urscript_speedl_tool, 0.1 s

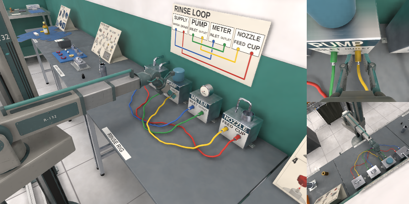R 111 660 1047, 52 77 38, 59 0 -81, 30. Base. Camera 726, 0 56 83, 100 0 0

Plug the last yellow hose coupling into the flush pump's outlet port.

speedl(in_tool([0.015, -0.003, -0.130, 0.00, 0.00, 0.00]), a=5)
rq_move(95)
set_base([0.000, 0.000, 0.00])
